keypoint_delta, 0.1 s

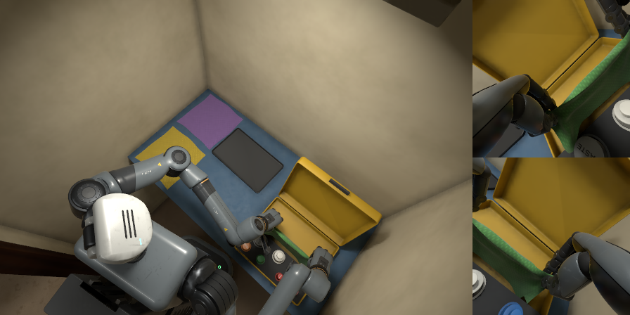R 294 1133 98, 0 100 1, 60 -1 80, 0, tips 18 31 122, 23 46 123, 6 43 122, -14 43 56. L 143 1152 229, 0 100 0, -79 0 -61, 0, tips 16 -41 122, 24 -56 125, 6 -56 124, -14 -43 57. Camera 1261, 0 91 42, 100 0 0

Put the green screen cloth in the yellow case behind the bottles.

R502508501t503530487i499484492m500489492r500500500 L501506502t506471485i499518492m500514493r500500500
